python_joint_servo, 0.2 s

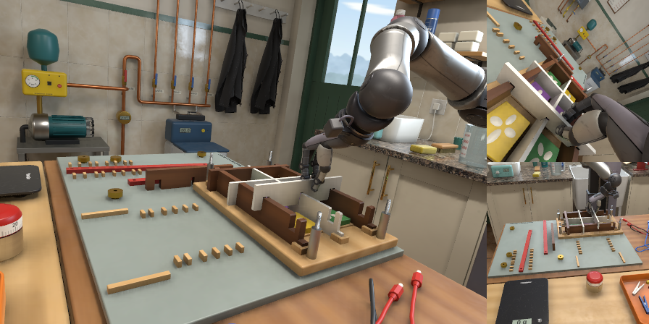R joints 118 24 43 79 97 92 -42, 551 -217 88, 0 -4 -100, -9 -100 4, 8, tips 12 31 104, 18 46 105, 4 58 106, -10 49 103. Torso joints 755. Base. Camera 978 177 261, -55 -80 -25, -83 54 12
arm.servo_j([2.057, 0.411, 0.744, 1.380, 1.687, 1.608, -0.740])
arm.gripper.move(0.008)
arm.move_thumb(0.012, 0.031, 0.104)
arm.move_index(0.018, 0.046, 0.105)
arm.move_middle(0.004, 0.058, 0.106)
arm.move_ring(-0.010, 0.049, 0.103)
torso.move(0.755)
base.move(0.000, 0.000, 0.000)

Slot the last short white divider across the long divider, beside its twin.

arm.servo_j([2.027, 0.404, 0.737, 1.376, 1.676, 1.583, -0.721])
arm.gripper.move(0.000)
arm.move_thumb(0.012, 0.035, 0.103)
arm.move_index(0.018, 0.042, 0.104)
arm.move_ring(-0.010, 0.048, 0.102)
